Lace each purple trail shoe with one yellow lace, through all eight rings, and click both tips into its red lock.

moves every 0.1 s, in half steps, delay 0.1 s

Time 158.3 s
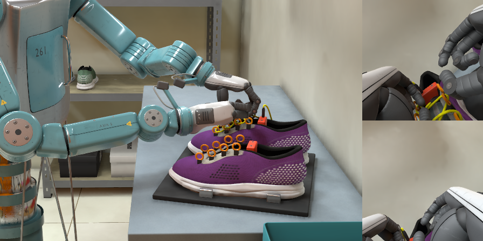C518 R539599587563520575578473443006t518532607i518562608m506543574e421601544 L545609600537592483410539517000t518463607i518443608m506457574e477588679

Lt500498500i501505500
Lt500496500i501505499
Lt500496500i500505499
Lt500495499i500505498
Lt500499499i500502499
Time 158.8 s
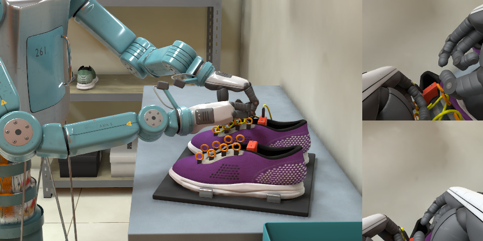C518 R539599587563520575578473443006t518532607i518562608m506543574e421601544 L545609600537592483410539517000t517460607i519448609m506457574e477588679

Lt501495496i501505496m500500499
Lt501491494i502509493m500500497
Lt502488493i503511492m500500497
Li502511493m500500497
Lm500500497
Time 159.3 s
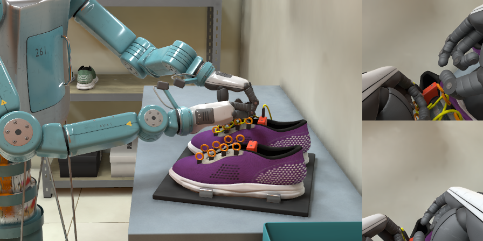C518 R539599587563520575578473443006t518532607i518562608m506543574e421601544 L545609600537592483410539517000t517460607i519448608m506457572e477588679

Lm500500497
L498498500m500500497
L498492500m500500497
L496484501m500500497
L494480500m500500497
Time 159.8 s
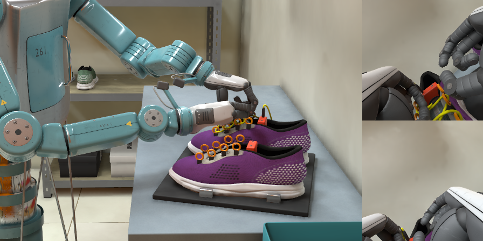C518 R539599587563520575578473443006t518532607i518562608m506543574e421601544 L544608600537592483410539517000t518460607i520448609m506456567e477588680

L494480500e507492504
L496486499m500499498
hold
Lm500499499
hold
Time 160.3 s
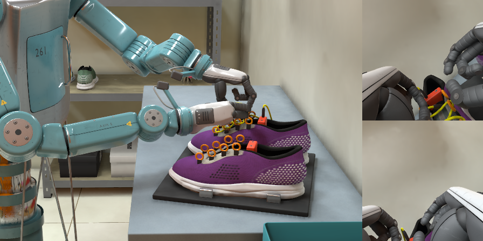C518 R539599587563520575578473443006t518532607i518562608m506543574e421601544 L543604600537591483410539517000t518460607i520448609m506456563e478587680

hold
L500494502497502503500
L499486502496504507500
L499480504494506510500
L499474504493508512500
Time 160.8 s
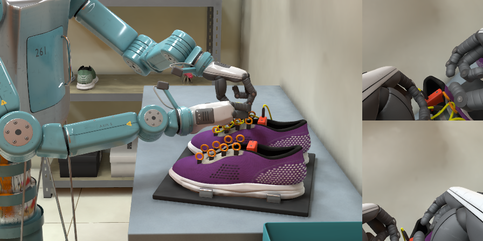C518 R539599587563520575578473443006t518532607i518562608m506543574e421601544 L543603600533592480409537518000t518460607i520448609m506455563e478587681

L499472504491510515500
L500468502490510517500
L502466500488508519500
L503464497489508521500
L503470495490508519500
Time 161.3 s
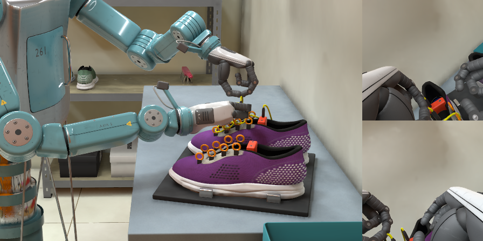C518 R539599587563520575578473443006t518532607i518562608m506543574e421601544 L542595600518594470406525522000t518460607i520448609m506455563e481583683

L501478496493506514500
L500490498
L500496500
hold
hold
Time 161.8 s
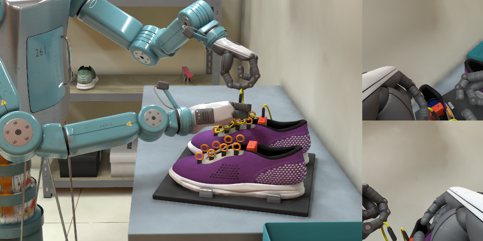C518 R539599587563520575578473443006t518532607i518562608m506543574e421601544 L542591600509594466405518525000t518460607i520448609m506455563e483580682

hold
hold
hold
hold
hold
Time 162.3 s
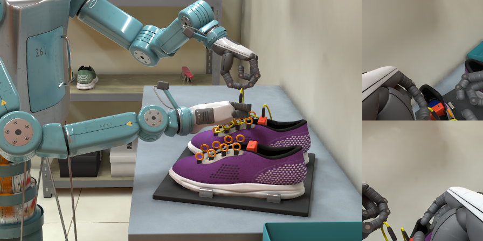C518 R539599587563520575578473443006t518532607i518562608m506543574e421601544 L542591600509594466405518525000t518460607i520448609m506455563e483580682

R500502506508500500500 L500498500
R501502512516500500500 L500496500
R500502518525502500500 L500494500
R499502523531502501500 L500492500
R499502527535502500500
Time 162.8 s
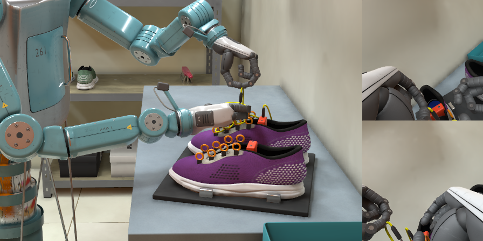C518 R539599590563510577577481439006t518532607i518562608m506543574e421603548 L542590600509594466405518525000t518460607i520448609m506455563e483580682

R500502527535502500500 L500494500
R504502524527500501500
R507500521518500500500
R509500518
R508502517
